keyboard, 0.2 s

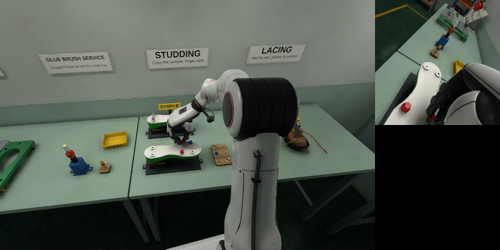R -33 616 580, 0 100 -1, -100 0 -2, 4, tips 21 52 176, 34 77 178, 9 78 178, -14 57 90, -30 57 81. Base. Camera 761, 0 67 75, 100 0 0

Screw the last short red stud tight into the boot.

> e21 x4 ring 0 0 -3 little 1 1 -2
